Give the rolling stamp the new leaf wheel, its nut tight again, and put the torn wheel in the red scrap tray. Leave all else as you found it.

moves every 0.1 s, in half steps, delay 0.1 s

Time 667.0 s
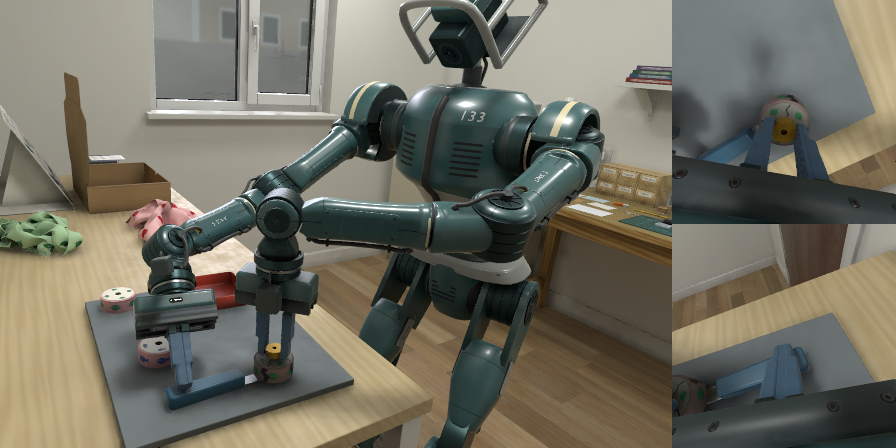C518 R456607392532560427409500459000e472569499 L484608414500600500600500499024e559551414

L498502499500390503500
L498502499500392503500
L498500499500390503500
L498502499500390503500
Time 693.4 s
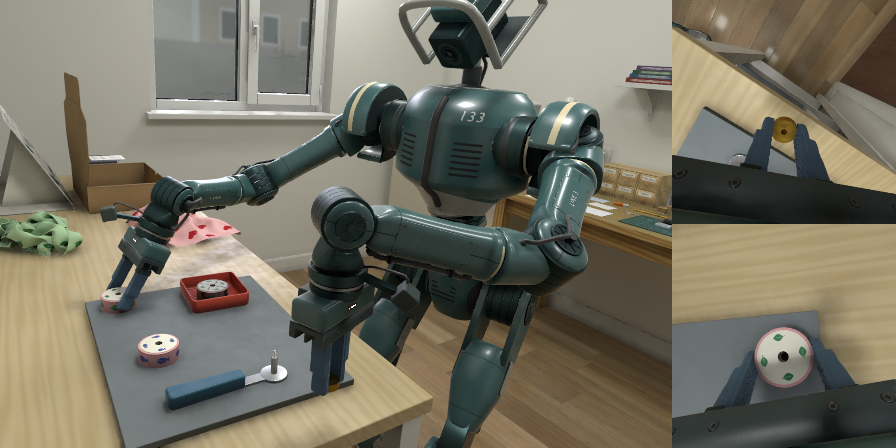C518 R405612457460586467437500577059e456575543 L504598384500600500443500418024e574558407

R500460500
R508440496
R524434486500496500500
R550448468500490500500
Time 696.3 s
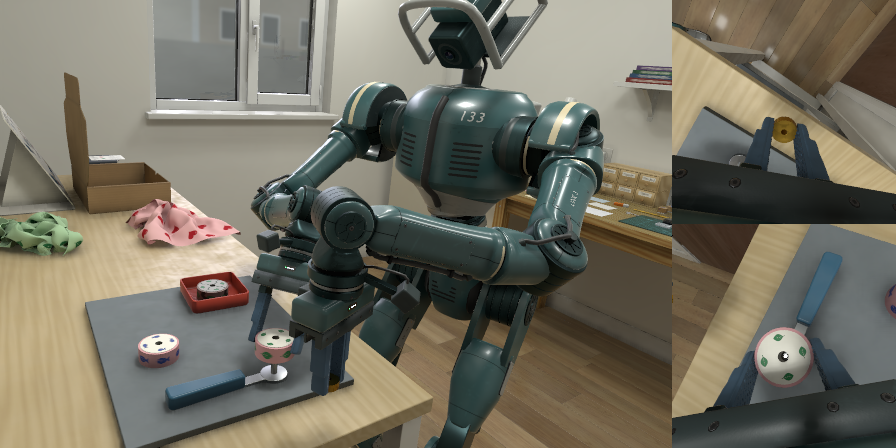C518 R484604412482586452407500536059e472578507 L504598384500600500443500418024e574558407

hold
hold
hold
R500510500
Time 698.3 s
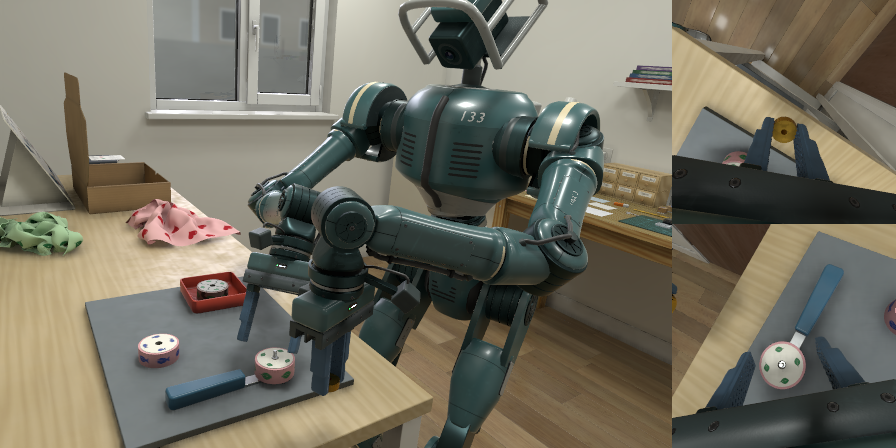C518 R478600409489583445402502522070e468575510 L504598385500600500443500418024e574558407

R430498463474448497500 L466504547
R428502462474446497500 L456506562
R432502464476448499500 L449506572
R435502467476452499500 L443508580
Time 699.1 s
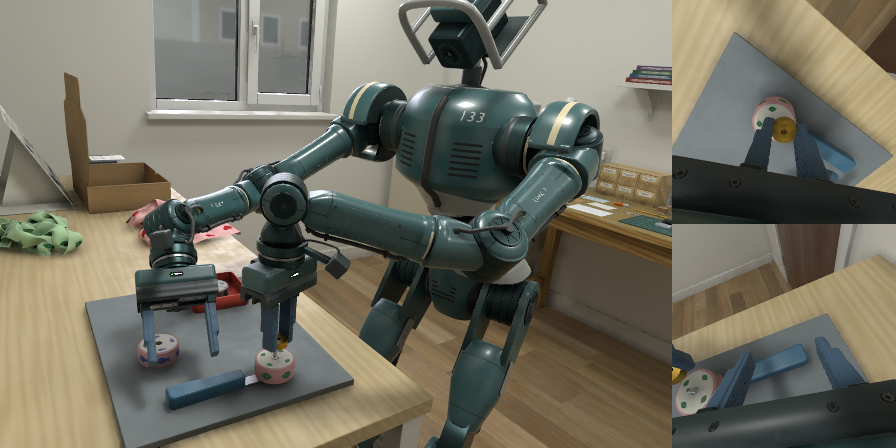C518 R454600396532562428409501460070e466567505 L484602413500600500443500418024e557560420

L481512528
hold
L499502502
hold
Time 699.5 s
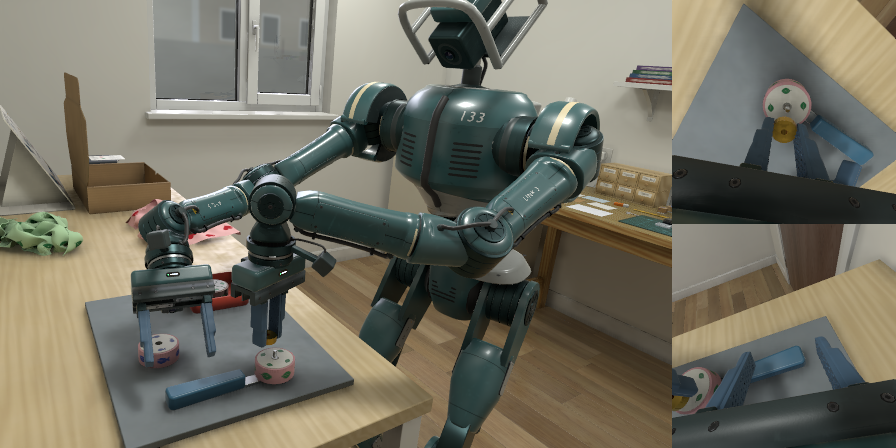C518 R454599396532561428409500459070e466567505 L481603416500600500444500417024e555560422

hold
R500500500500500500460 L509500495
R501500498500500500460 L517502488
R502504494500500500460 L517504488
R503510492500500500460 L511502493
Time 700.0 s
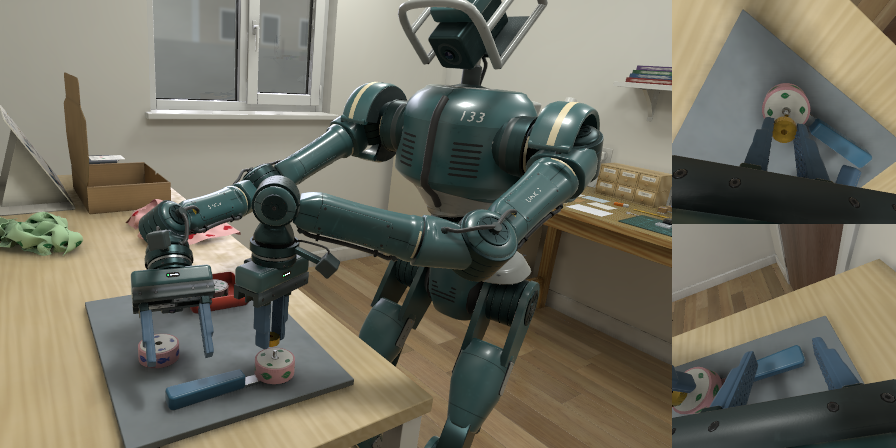C518 R454600396532561428409500460055e466567504 L483604415500600500443500418024e558562420

R505512491500500500460 L505504497
R503512490500500500460 L501506498
R502512491 L500508500
R502514494 L500510500
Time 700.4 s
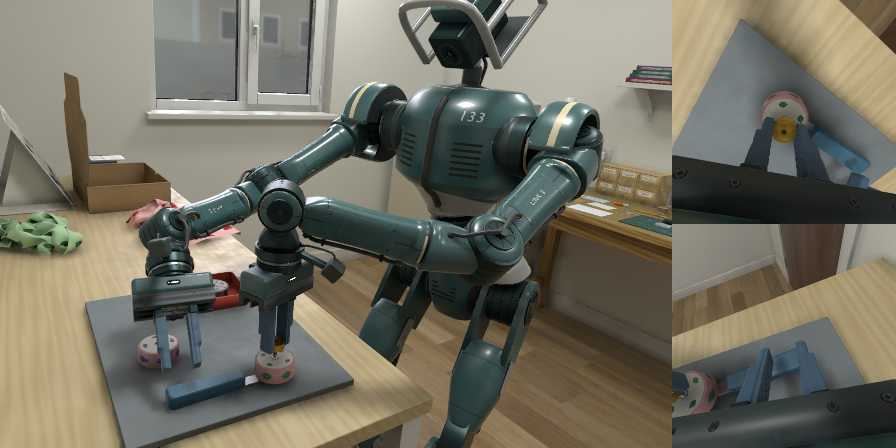C518 R455602394532561428409500459019e468567502 L484605414500600500443500418024e558562420

R502516497 L500512500
R501516498 L500512500
R500516500 L500508500
R500516500
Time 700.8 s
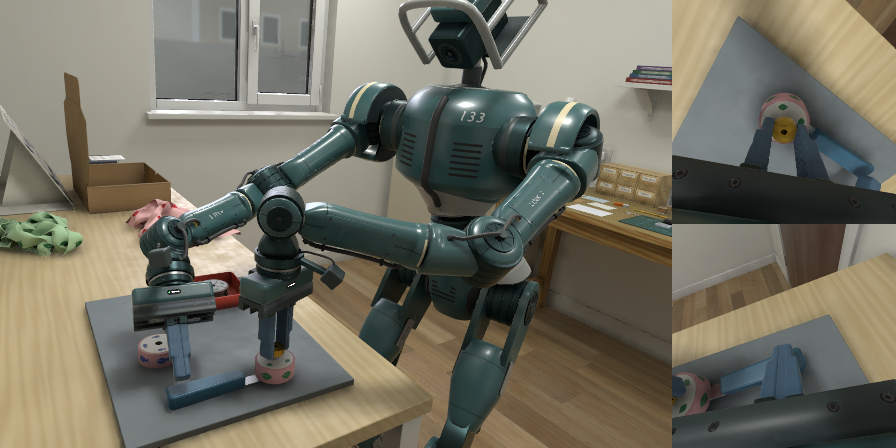C518 R455606393532561428409500459000e470567500 L484607414500600500443500418024e558563420

R500516500
R500516500
hold
hold
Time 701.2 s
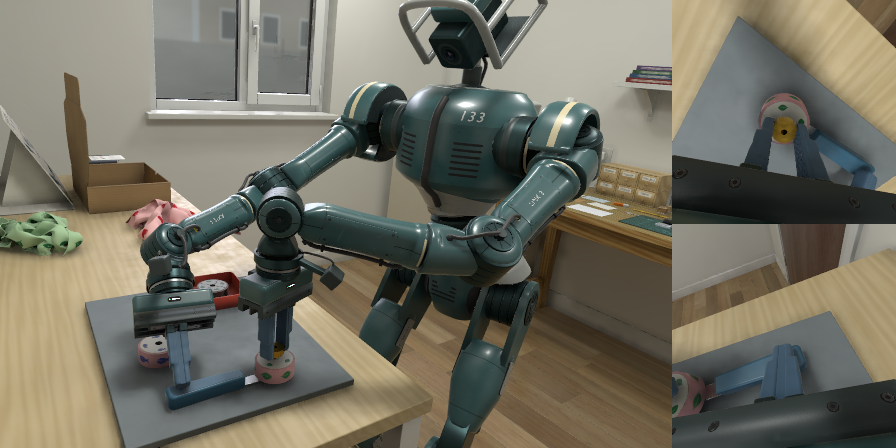C518 R455607393532561427409499460000e470568500 L484607414500600500443500418024e558563420

R499514502 L500502500500544500500
R500516503 L500502500500590500500e504496495
L500502500500608500500
R499516504 L500502500500608500500
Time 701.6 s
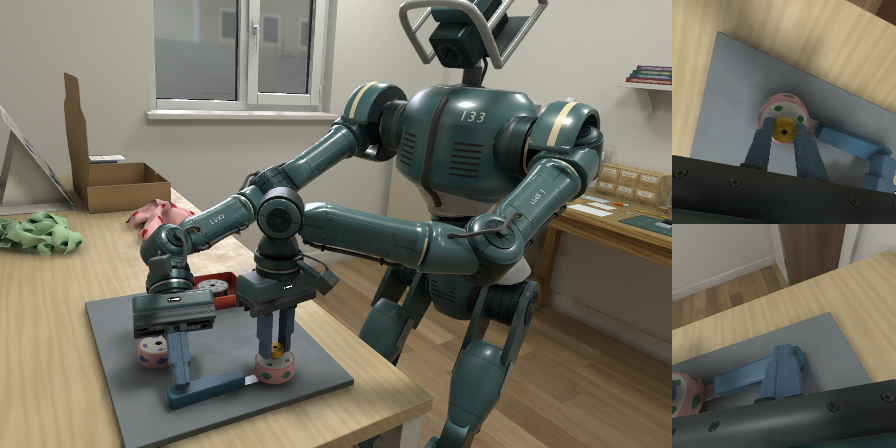C518 R455608393532560427409499459000e471568500 L484607414500600500420500441024e558562420

L498502499500608500500
L498502499499608502500
L498502499499608502500
L498502499498608499500
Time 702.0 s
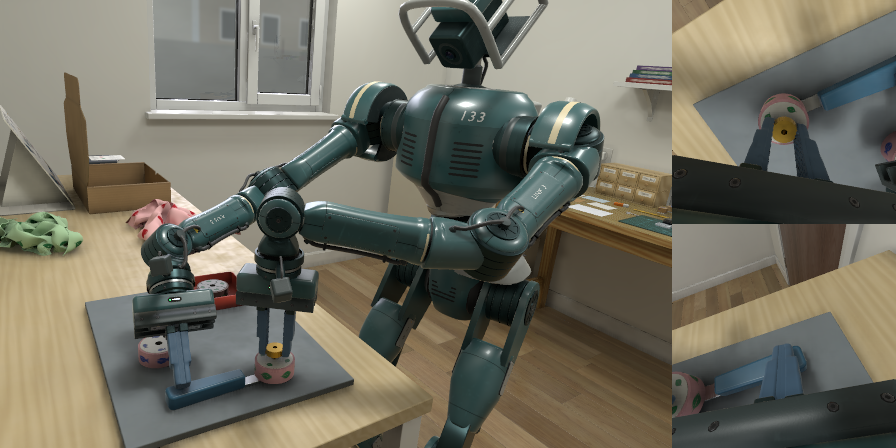C518 R455608393532560427409499460000e471568500 L485607414500600500402500519024e559559417

L498502499498608499500
L498502499499608502500
L498502499500608500500
L497502500498608499500
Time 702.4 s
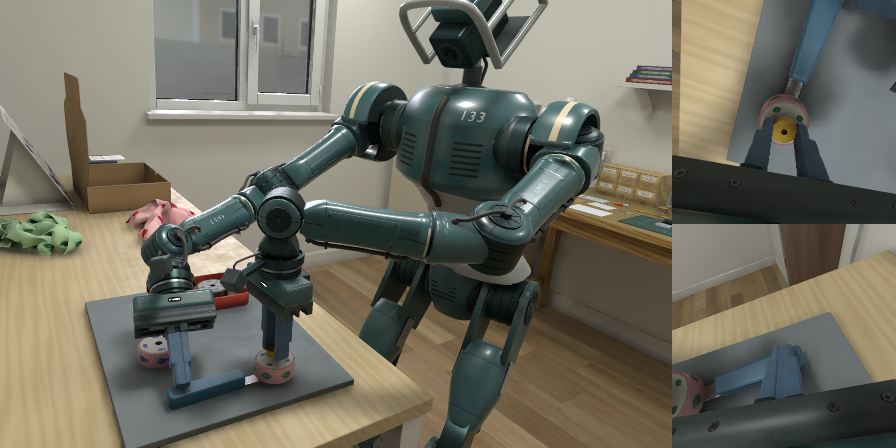C518 R455608393532560427409499460000e471568500 L485607414500600500456500590024e559555415

L497502500499608502500e502498497
L498502499500608500500
L498502499498608499500
L498502499497608500500
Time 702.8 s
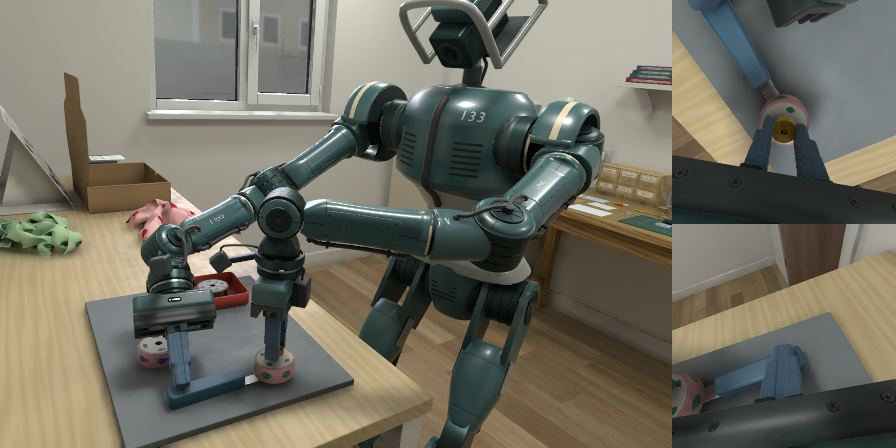C518 R455608393532560427409499460000e471568500 L485607414500600500526500597024e560554415

L498502499499606502500
L498502499500610500500
L497502500497608500500
L497502500497608500500
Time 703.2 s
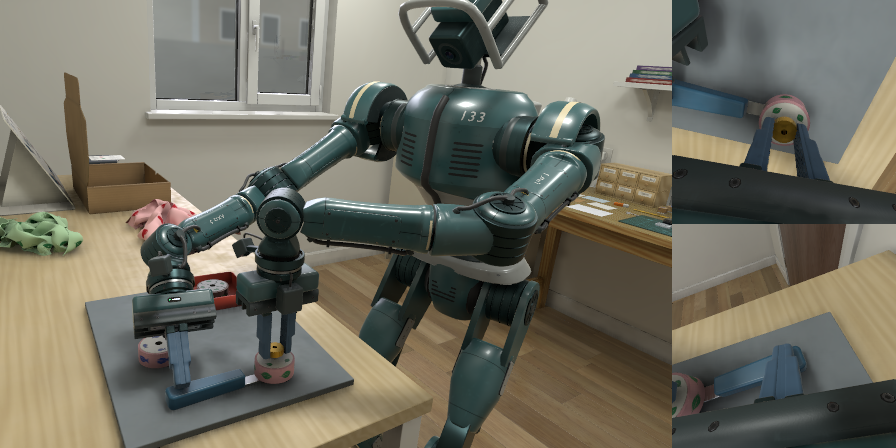C518 R455608393532560427409499460000e471568500 L485607414500600500593500537024e560551414

L497502500500608500500
L500502500500608500500
L500502500497610500500
L500502500498608499500
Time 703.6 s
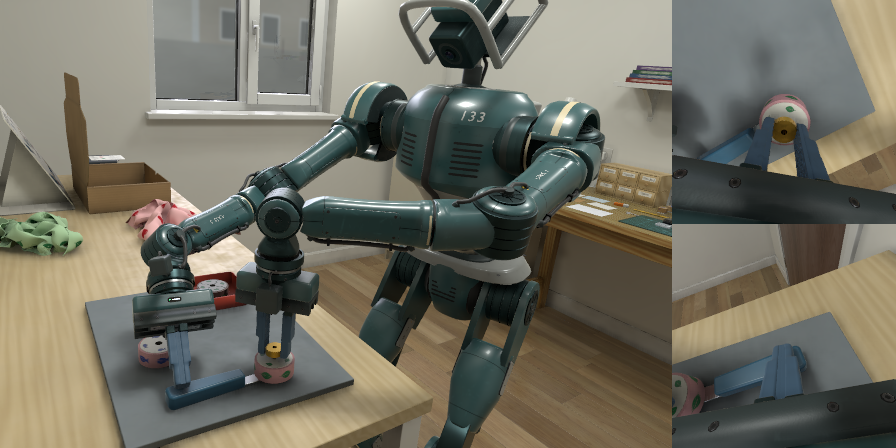C518 R455608393532560427409499460000e471568500 L484607414500600500590500457024e560549413

L500502500498608499500
L500502500498600499500e500500500
L500502500498562499500
hold
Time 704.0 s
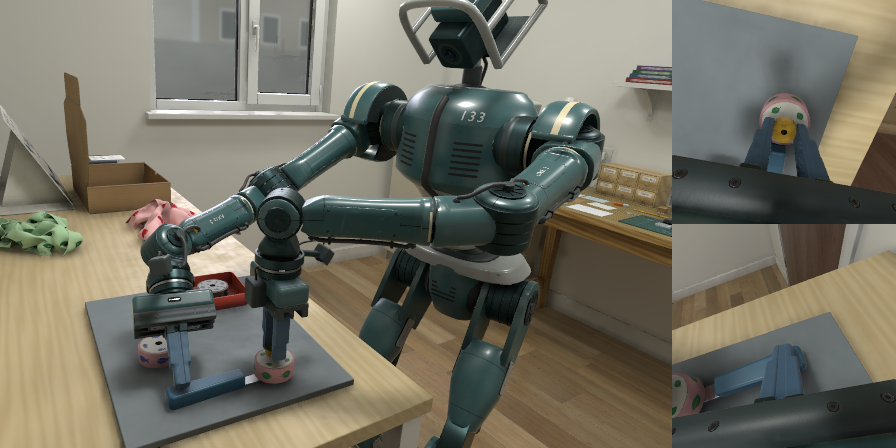C518 R455608393532560427409499460000e470568500 L484607414500600500536500407024e560548413

hold
L501502498500500500500
hold
hold
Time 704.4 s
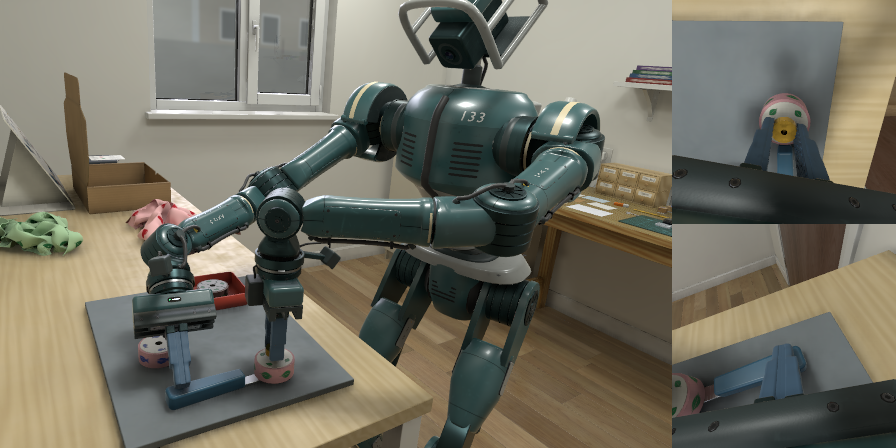C518 R455608393532560427409499460000e470568500 L484607414499600501532501405024e560548413

L501502498498498499513
hold
hold
hold
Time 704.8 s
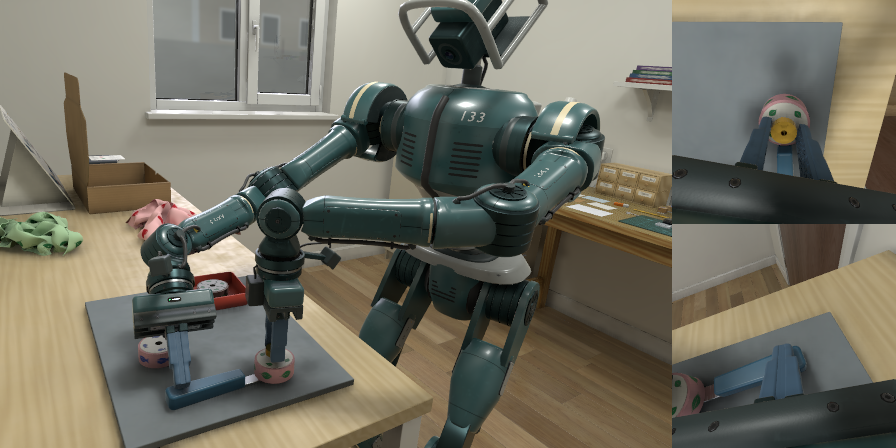C518 R455608393532560427409499460000e471568500 L485608415500600500533500405037e560548413

L498502499500492500500
L498502499500454500500
L498502499503412500500
L498500499503394500500
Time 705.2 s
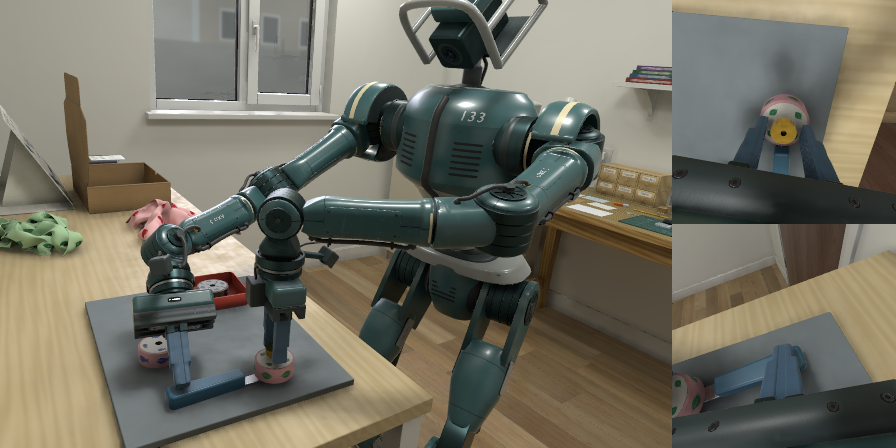C518 R455608393532560427409499460000e471568500 L485608414500600500546500411037e560548413

L498500499500390500500
L498502499500390500500
L500502500502390501500
L498502499502390501500e502516504
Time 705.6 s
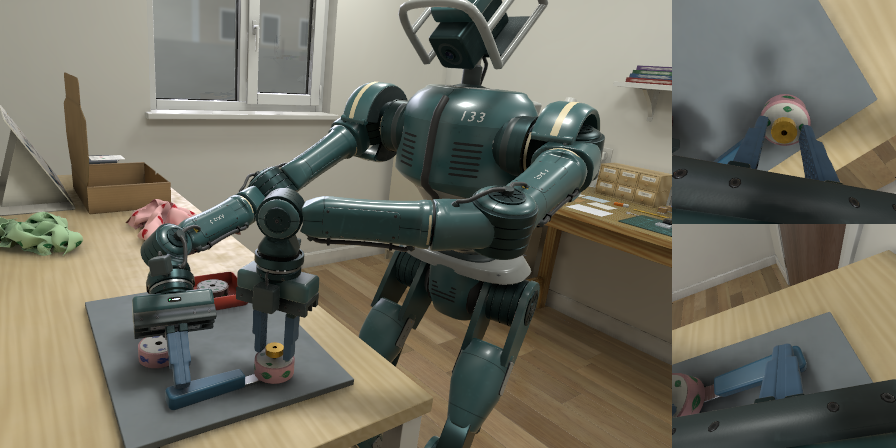C518 R455608393532560427409499460000e470568500 L484608414500600500599500484037e560550413

L498502499500390500500
L500502500500392500500
L500500497502390501500
L500502497502390501500
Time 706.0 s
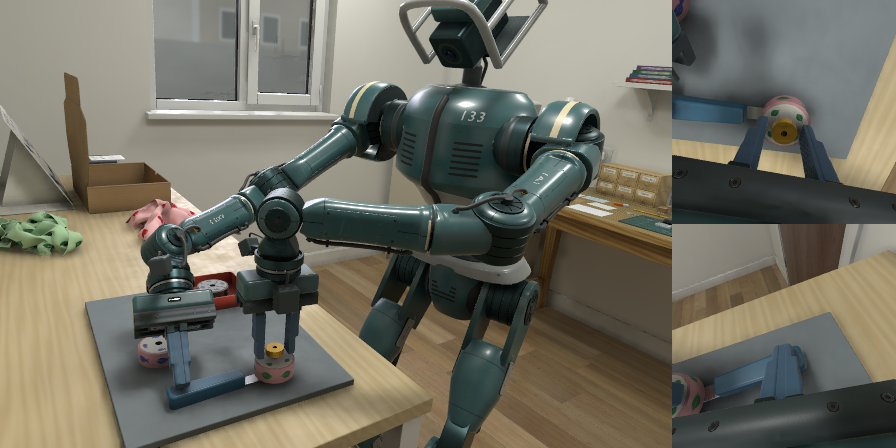C518 R455608393532560427409499460000e471568500 L484607415500600500578500562037e560553414

L500502500500392500500
L500502500500390500500
L498502499502390501500
L498502499502390501500
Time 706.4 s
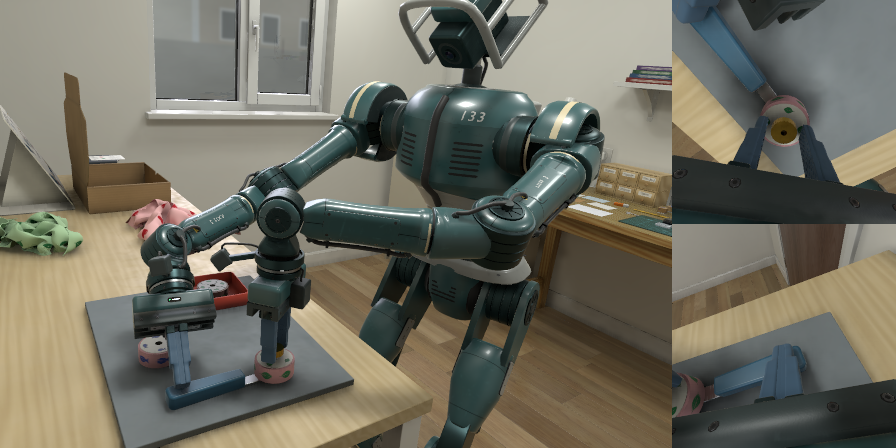C518 R455608393532560427409499460000e471568500 L485608414500600500506500600037e560554415

L498502499502392501500
L498502499500392500500e498516509
L500500500501390498500
L500502500502390501500
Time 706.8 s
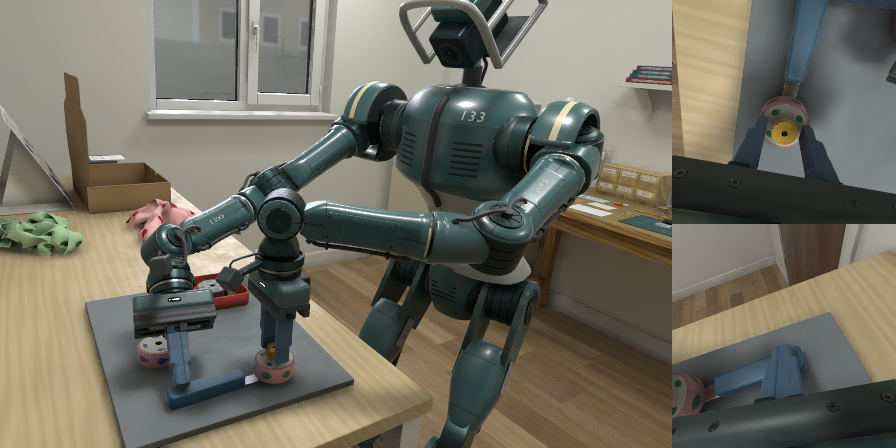C518 R455608393532560427409499460000e471568500 L484608414500600500430500572037e559557417

L498502499500392500500
L498502499500390500500
L498502499502390501500
L500502500502390501500
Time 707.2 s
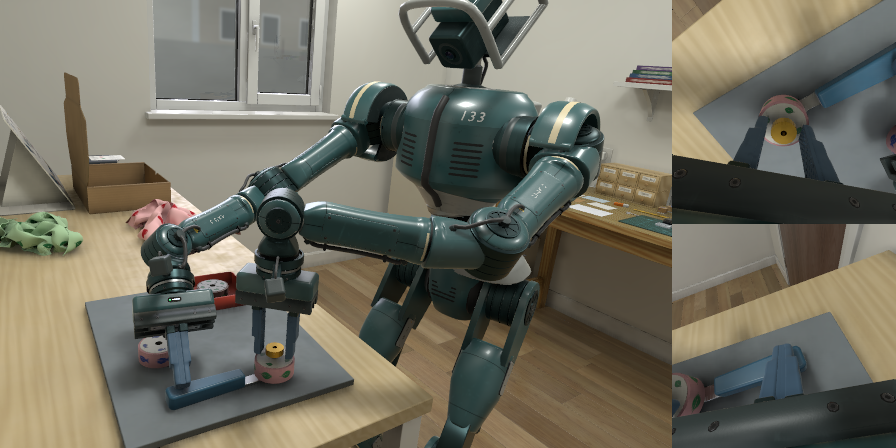C518 R455608393532560427409499460000e471568500 L484608414500600500400500496037e559560418

L500500500501390498500e497516513
L498502499501390498500
L498502499500400500500
L498502499500436500500
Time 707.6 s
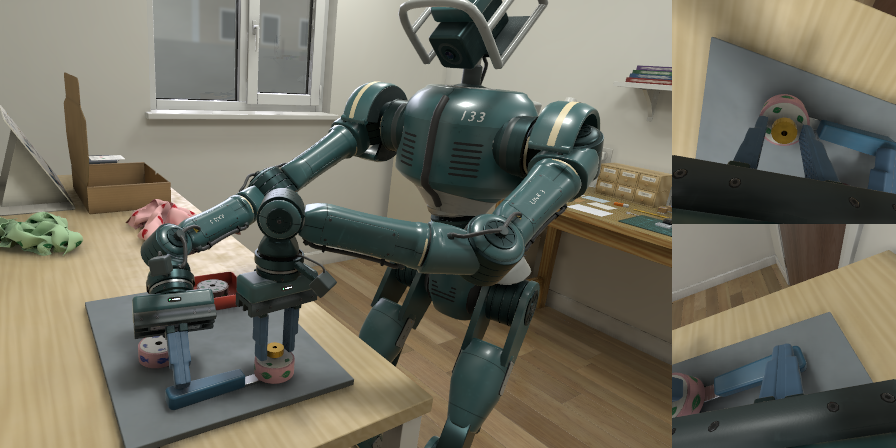C518 R455608393532560427409499460000e471568500 L484608414500600500435500424037e558563420

L500502500
hold
hold
hold
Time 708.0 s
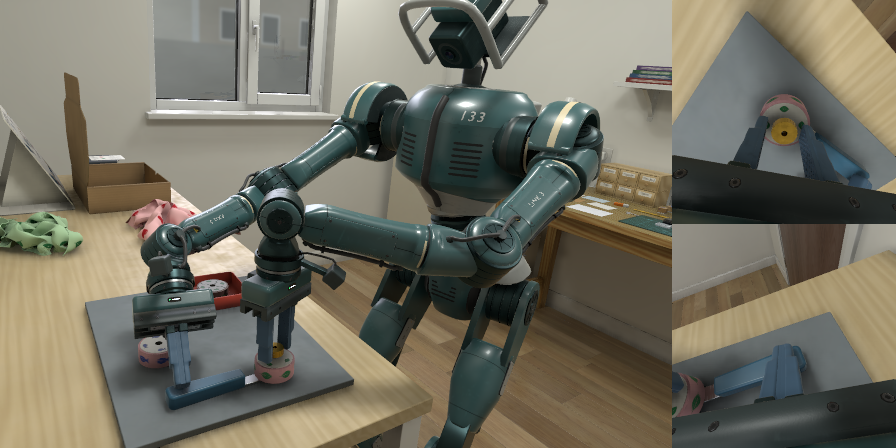C518 R455608393532560427409499460000e471568500 L484608415500600500450500413037e558563421

L498500499500500500500
L498500499500500500463
L498498499
hold
hold
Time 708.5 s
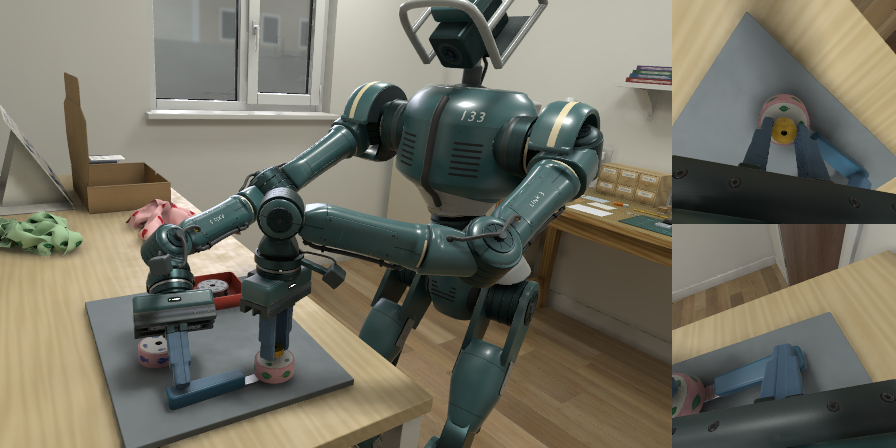C518 R455608393532560427409499460000e471568500 L484607414500600500450500413024e558563421

L498500499500524500500
L498500499500570500500
L498500499500600500500
L498500499500608500500
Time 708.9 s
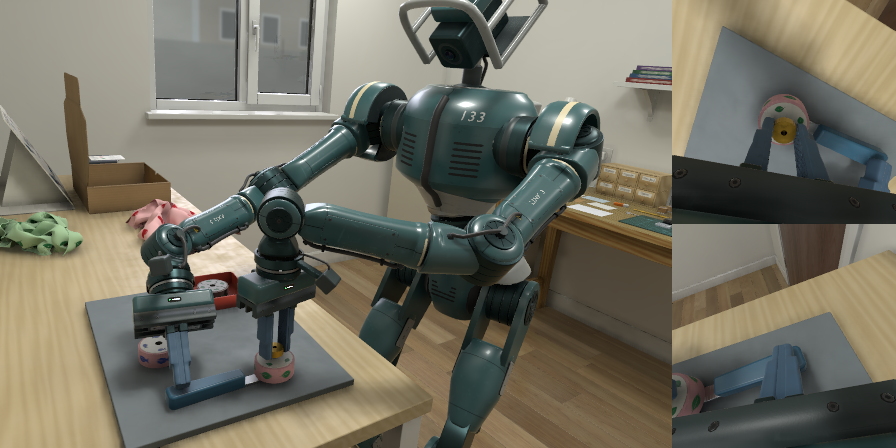C518 R455608393532560427409499460000e471568500 L484607414500600500424500435024e558562420

L498500499500610500500
L498500499498608499500e504492495
L498500499497610500500
L500500497500610500500
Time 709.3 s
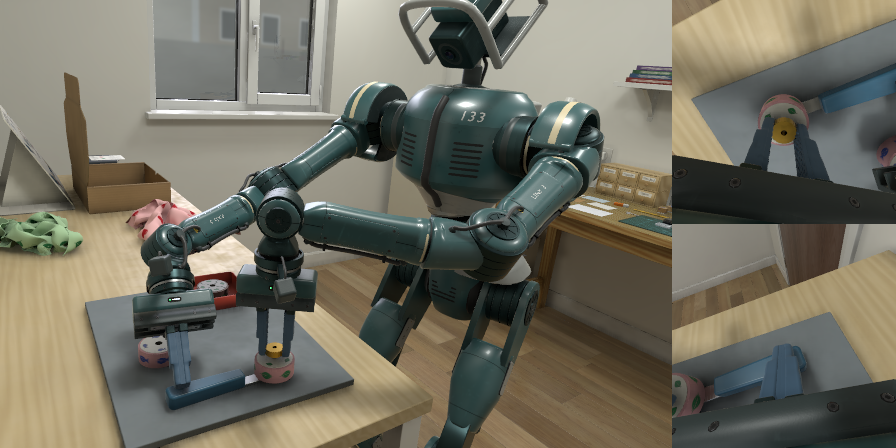C518 R455607393532560427409499460000e471568500 L484607415500600500403500523024e559559417

L500500497500610500500
L498500499497608500500
L498500499498608499500
L498500499500608500500
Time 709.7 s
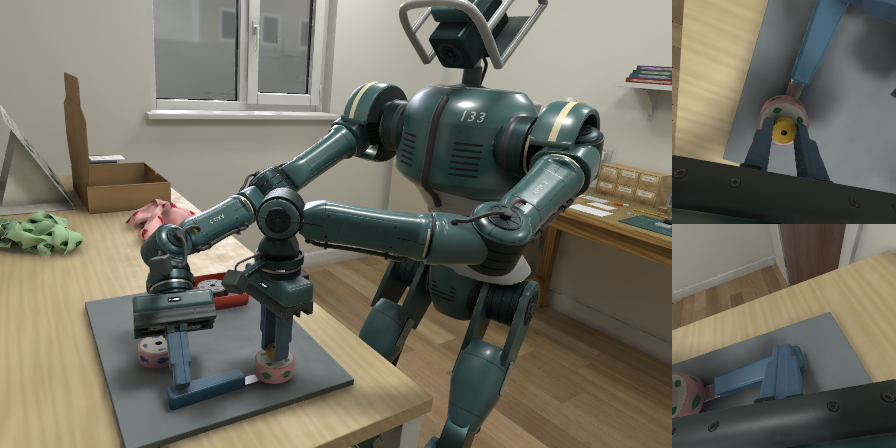C518 R455608393532560427409499460000e471568500 L484607414500600500443500582024e559556416

L498500499499610502500
L498500499497610500500
L498500499498610499500
L498500499498610499500
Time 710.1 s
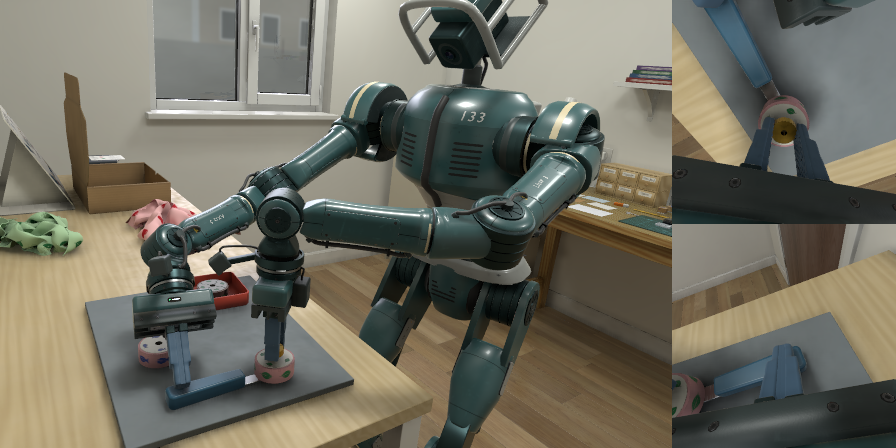C518 R455607393532560427409499460000e471568500 L484608414500600500533500595024e559553415

L498500499499610502500e502498497
L498500499499610502500
L498500499497610500500
L498500499497608500500
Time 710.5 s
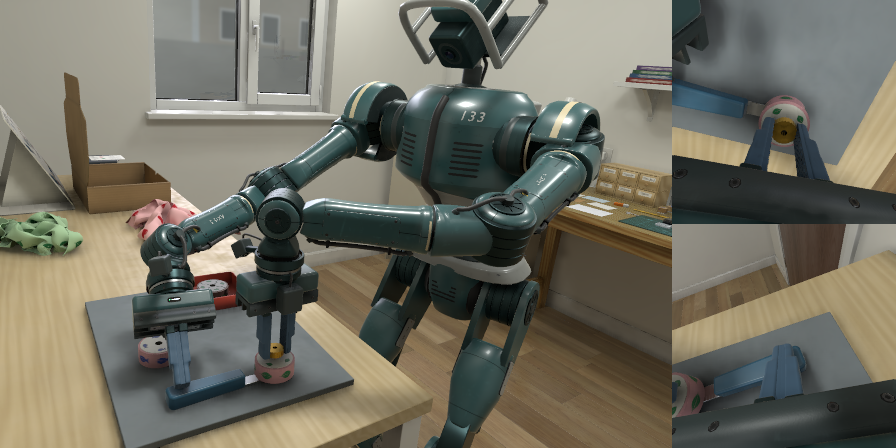C518 R455608393532560427409499460000e471568500 L485608414500600500592499539024e559551414

L498500499499608502500
L498500499499610502500
L498500499497610500500
L498500499497610500500
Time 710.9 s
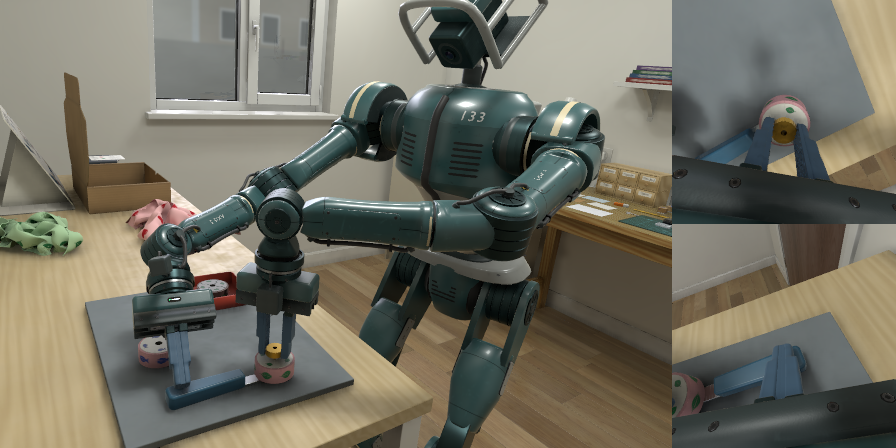C518 R455608393532560427409499460000e471568500 L485608414500600500591500458024e559549413

L498500499499610502500
L498500499500610500500
L498500499498584499500
L498500499497540500500
